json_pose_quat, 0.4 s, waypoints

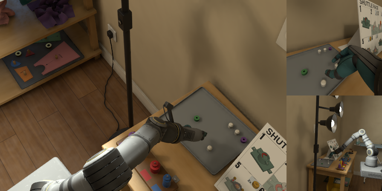R 577 -57 88, 53 27 -80, 46 -89 1, 16, tips 13 19 104, 13 60 105, 5 37 62. Base. Camera 33 -413 1214, 37 43 -83, 76 -66 0
{"arm": {"position": [0.577, -0.057, 0.088], "rotation": [0.068, -0.921, -0.229, -0.307], "gripper": 0.016, "thumb": [0.013, 0.019, 0.104], "index": [0.013, 0.060, 0.105], "middle": [0.005, 0.037, 0.062]}, "base": [0.000, 0.000, 0.000]}

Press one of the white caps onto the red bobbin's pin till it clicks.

{"arm": {"position": [0.705, -0.117, 0.059], "rotation": [0.096, -0.902, -0.318, -0.275], "index": [0.012, 0.059, 0.105]}}
